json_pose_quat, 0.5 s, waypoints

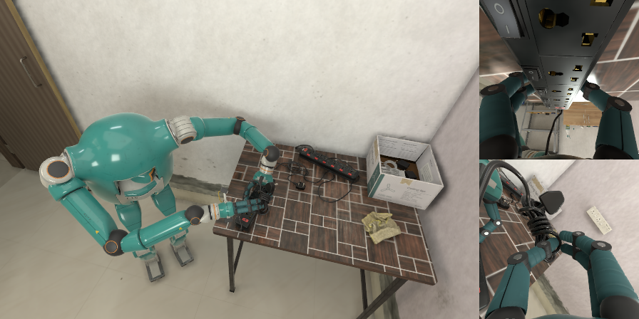R 493 355 177, 31 95 -1, 56 -18 81, 1, tips 0 -9 144, 12 8 145, -12 9 145. L 384 429 22, 26 -47 -84, 87 49 -1, 62, tips 0 37 145, 12 -43 146, -12 -42 147. Camera 977 -9 972, -63 37 -68, 51 86 0
{"right": {"position": [0.493, 0.355, 0.177], "rotation": [0.109, -0.323, -0.632, -0.696], "gripper": 0.001, "thumb": [0.000, -0.009, 0.144], "index": [0.012, 0.008, 0.145], "middle": [-0.012, 0.009, 0.145]}, "left": {"position": [0.384, 0.429, 0.022], "rotation": [0.241, 0.481, 0.830, -0.146], "gripper": 0.062, "thumb": [0.000, 0.037, 0.145], "index": [0.012, -0.043, 0.146], "middle": [-0.012, -0.042, 0.147]}}

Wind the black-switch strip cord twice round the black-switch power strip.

{"right": {"position": [0.543, 0.347, 0.187], "rotation": [0.137, -0.338, -0.531, -0.765], "gripper": 0.000, "thumb": [0.000, 0.005, 0.138], "index": [0.012, -0.006, 0.136], "middle": [-0.012, -0.004, 0.138]}, "left": {"position": [0.385, 0.430, 0.019], "rotation": [0.247, 0.483, 0.829, -0.136], "gripper": 0.047, "thumb": [0.000, 0.007, 0.136], "index": [0.012, -0.024, 0.144], "middle": [-0.012, -0.009, 0.140]}}
